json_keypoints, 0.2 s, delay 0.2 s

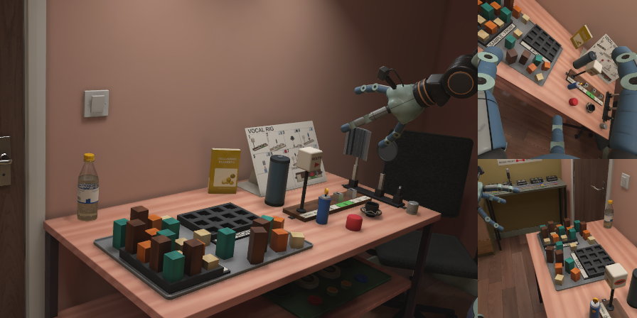R 384 -52 411, 83 -10 -56, -5 -99 10, 142, tips 0 -82 147, 71 41 147, -71 41 147. Base. Camera -96 1137 646, 55 -79 -28, -80 -59 11
{"arm": {"points": [284.8, -39.9, 478.0, 387.8, 28.7, 402.7, 379.8, -132.3, 419.7], "thumb": [0.0, -81.8, 146.7], "index": [70.7, 40.7, 146.7], "middle": [-70.7, 40.8, 146.7]}, "base": [0.0, 0.0, 0.000]}

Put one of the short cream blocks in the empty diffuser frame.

{"arm": {"points": [289.0, -38.5, 477.0, 391.7, 29.9, 401.3, 383.8, -131.1, 418.5]}, "base": [76.7, 25.1, 0.000]}
